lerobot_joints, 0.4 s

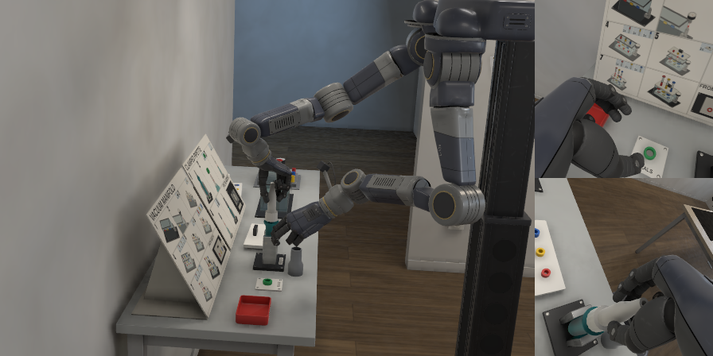R joints 4 56 -68 40 48 -113 173, 483 -148 205, 0 1 -100, -75 -66 0, 22, tips 15 27 124, 24 64 126, 6 64 125, -10 41 66, -22 39 59. L joints -80 -13 32 90 139 52 -57, 431 43 162, 39 -46 -80, -76 -66 1, 49, tips 15 -15 124, 24 -79 125, 6 -78 125, -10 -40 66, -21 -39 60. Torso joints 806. Base. Camera 365 1765 831, 7 -96 -28, -100 -8 3
{"right_j1.pos": 3.6, "right_j2.pos": 55.6, "right_j3.pos": -68.0, "right_j4.pos": 40.4, "right_j5.pos": 47.7, "right_j6.pos": -113.2, "right_j7.pos": 172.9, "right_grip.pos": 23, "right_thumb_x.pos": 15.1, "right_thumb_y.pos": 27.0, "right_thumb_z.pos": 124.2, "right_index_x.pos": 23.7, "right_index_y.pos": 64.3, "right_index_z.pos": 125.7, "right_middle_x.pos": 6.3, "right_middle_y.pos": 64.5, "right_middle_z.pos": 125.2, "right_ring_x.pos": -10.1, "right_ring_y.pos": 40.5, "right_ring_z.pos": 65.7, "right_little_x.pos": -21.7, "right_little_y.pos": 39.5, "right_little_z.pos": 59.1, "left_j1.pos": -79.9, "left_j2.pos": -13.5, "left_j3.pos": 31.8, "left_j4.pos": 90.1, "left_j5.pos": 139.3, "left_j6.pos": 52.1, "left_j7.pos": -57.1, "left_grip.pos": 51, "left_thumb_x.pos": 14.8, "left_thumb_y.pos": -14.9, "left_thumb_z.pos": 124.3, "left_index_x.pos": 24.1, "left_index_y.pos": -78.9, "left_index_z.pos": 125.5, "left_middle_x.pos": 6.1, "left_middle_y.pos": -78.5, "left_middle_z.pos": 125.0, "left_ring_x.pos": -9.6, "left_ring_y.pos": -39.9, "left_ring_z.pos": 65.9, "left_little_x.pos": -21.1, "left_little_y.pos": -39.2, "left_little_z.pos": 59.7, "t1.pos": 806.0, "forward.pos": 0.0, "left.pos": 0.0, "turn_left.pos": 0.0}

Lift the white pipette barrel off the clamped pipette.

{"right_j1.pos": 3.5, "right_j2.pos": 55.7, "right_j3.pos": -68.1, "right_j4.pos": 40.3, "right_j5.pos": 47.7, "right_j6.pos": -113.2, "right_j7.pos": 172.8, "right_grip.pos": 4, "right_thumb_x.pos": 15.5, "right_thumb_y.pos": 34.4, "right_thumb_z.pos": 122.9, "right_index_x.pos": 23.1, "right_index_y.pos": 57.9, "right_index_z.pos": 124.7, "right_middle_x.pos": 6.4, "right_middle_y.pos": 59.9, "right_middle_z.pos": 124.2, "right_ring_x.pos": -10.2, "right_ring_y.pos": 40.7, "right_ring_z.pos": 65.5, "right_little_x.pos": -21.4, "right_little_y.pos": 39.5, "right_little_z.pos": 59.2, "left_j1.pos": -79.9, "left_j2.pos": -13.5, "left_j3.pos": 31.8, "left_j4.pos": 90.1, "left_j5.pos": 139.3, "left_j6.pos": 52.0, "left_j7.pos": -57.2, "left_grip.pos": 51, "left_thumb_x.pos": 14.9, "left_thumb_y.pos": -14.8, "left_thumb_z.pos": 124.3, "left_index_x.pos": 24.1, "left_index_y.pos": -78.9, "left_index_z.pos": 125.4, "left_middle_x.pos": 6.1, "left_middle_y.pos": -78.4, "left_middle_z.pos": 125.0, "left_ring_x.pos": -9.6, "left_ring_y.pos": -39.7, "left_ring_z.pos": 65.8, "left_little_x.pos": -20.9, "left_little_y.pos": -39.0, "left_little_z.pos": 59.9, "t1.pos": 806.0, "forward.pos": 0.0, "left.pos": 0.0, "turn_left.pos": 0.0}
